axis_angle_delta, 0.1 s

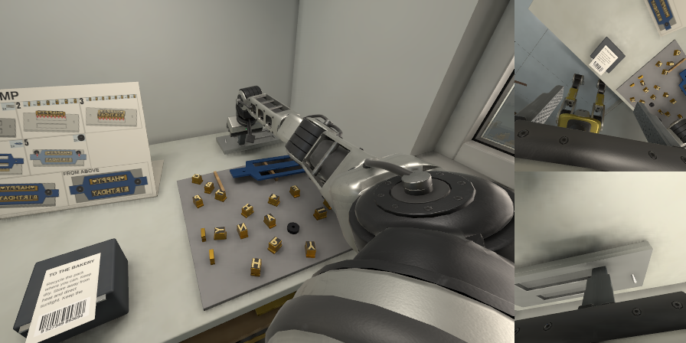R 564 -641 887, 40 -25 -88, 51 86 -1, 0. L 402 -43 1275, 0 0 -100, 0 -100 0, 110. Base. Head -55 35. Camera 91 -73 1277, 47 -67 -58, -82 -58 0

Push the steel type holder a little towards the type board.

right position: 0.1 1.9 -0.4; rotation: 0.78 0.49 0.39 1.5
left position: 0.0 0.1 0.0; rotation: -0.97 -0.25 0.01 0.1
